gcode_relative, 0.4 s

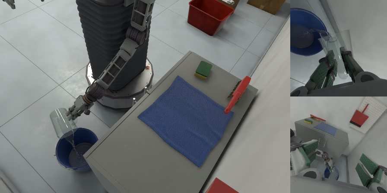R 488 -21 1082, 8 93 -37, 99 -3 14, 112. L 614 194 529, 69 -32 -65, 65 -13 75, 20. Camera 805 794 1563, -47 -29 -83, -63 78 8

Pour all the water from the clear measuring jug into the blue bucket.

T2 G91 G1 X13.4 Y10.0 Z14.4 A-11.4 B6.7 C9.6 S0.0
